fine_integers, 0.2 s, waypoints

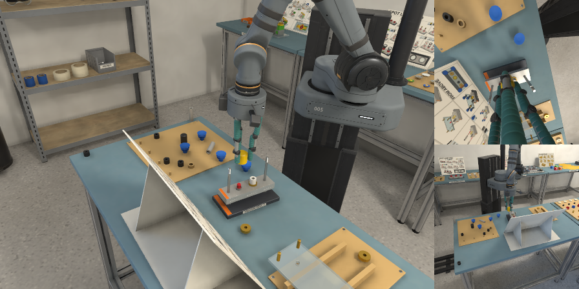R 311 -201 133, 0 -1 -100, -97 26 0, 32. Base. Camera 1089 20 678, -79 -30 -54, -37 93 2
31053,-20103,13250,19057,-24906,130,3155,0,0,0

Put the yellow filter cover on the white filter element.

31889,-17206,13250,19118,-24935,9,2697,-4,0,-5
